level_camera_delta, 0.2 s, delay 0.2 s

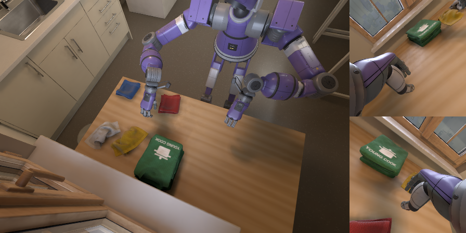R -196 877 464, 1 100 0, -48 1 -87, 34, tips 15 22 124, 21 72 125, 4 72 125, -13 72 122. L 214 852 392, 0 100 0, 56 0 83, 30, tips 15 -24 124, 21 -69 126, 4 -69 125, -12 -70 121. Base. Camera 1816, -7 90 44, 100 8 0

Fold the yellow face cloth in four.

R468527451500521501501t500500500i500500500m500500500r500500500 L500500500500500500499t500500500i500500500m500500500r500500500 B500500500
